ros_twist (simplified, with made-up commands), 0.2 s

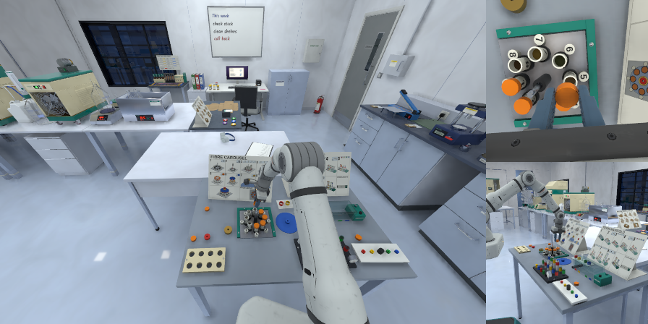R 593 269 127, -7 17 -98, 95 30 -1, 28. Base. Camera 8 175 857, 77 22 -60, 28 -96 0

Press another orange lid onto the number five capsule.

twist: {linear: {x: 0.014, y: 0.013, z: -0.106}, angular: {x: 0.06, y: 0.01, z: 0.03}}
gripper: {position: 0.016}
cmd_vel: {linear: {x: 0.000, y: 0.000}, angular: {z: 0.00}}
